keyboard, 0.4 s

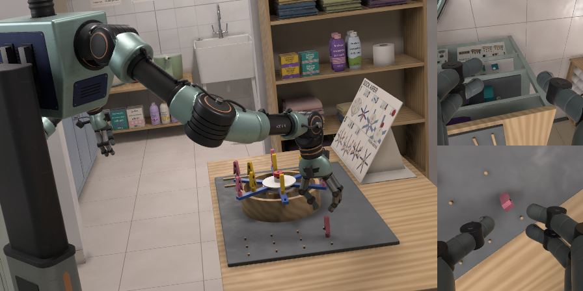R 206 676 1511, 14 99 3, 85 -11 -51, 31, tips 0 -24 145, 12 24 147, -12 24 147. L -464 614 2074, 16 97 19, 4 -20 98, 54, tips 0 36 145, 12 -35 147, -12 -35 146. Base. Camera 789, -4 30 95, 99 12 0

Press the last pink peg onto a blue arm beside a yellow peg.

R> f10 e1
